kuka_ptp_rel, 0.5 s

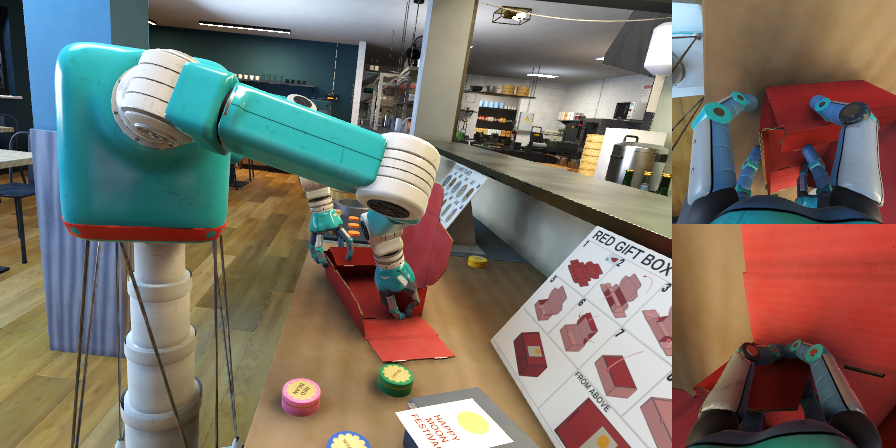R joints 72 37 -94 94 52 -60 -48, 501 -143 774, 37 0 -93, -65 72 -25, 1, tips 0 -7 122, 7 0 121, 0 7 122, -7 0 122. L joints 84 38 -102 114 55 -55 -27, 403 77 821, 28 -19 -94, 69 72 6, 74, tips 0 45 123, 45 0 123, 0 -43 123, -41 0 123. Torso joints 446. Base. Camera 87 -877 1180, 30 92 -26, 95 -29 10

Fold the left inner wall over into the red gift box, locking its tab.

R: PTP_REL {A1 1.63, A2 1.34, A3 1.04, A4 2.49, A5 -0.62, A6 -1.47, A7 1.15}
R: GRIP(0.0)
L: PTP_REL {A1 -1.16, A2 0.76, A3 0.39, A4 2.81, A5 -5.74, A6 -1.66, A7 5.20}
L: GRIP(69.5)
L: SET_thumb({thumb_x 0.0, thumb_y 0.9, thumb_z 0.3})
L: SET_middle({middle_x 0.0, middle_y -3.5, middle_z 0.3})
L: SET_ring({ring_x -6.1, ring_y 0.0, ring_z 1.7})
